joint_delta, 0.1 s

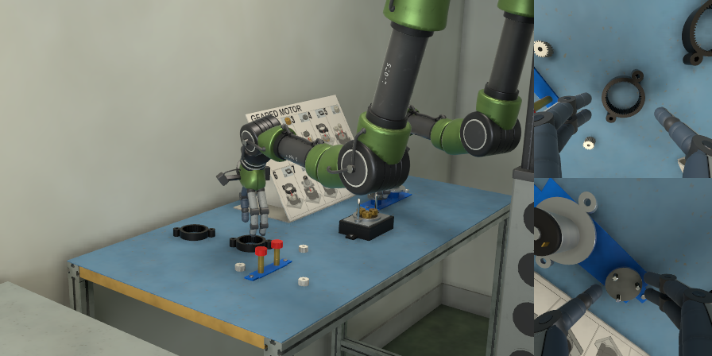R joints 19 4 89 -15 -55 -156, 521 -401 43, 0 0 -100, -78 63 0, 52, tips 0 -35 145, 12 34 147, -12 34 147. L joints -14 8 87 14 -57 158, 565 78 61, 0 0 -100, 85 -53 0, 79, tips 0 49 145, 12 -47 147, -12 -48 147. Torso joints 768. Base. Camera -541 1368 646, 61 -74 -27, -77 -64 1

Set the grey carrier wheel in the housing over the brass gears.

R500500483496518506491t500505500i500495500m500495500 L500500500500500500501t500500500i500500500m500499500 B500500500
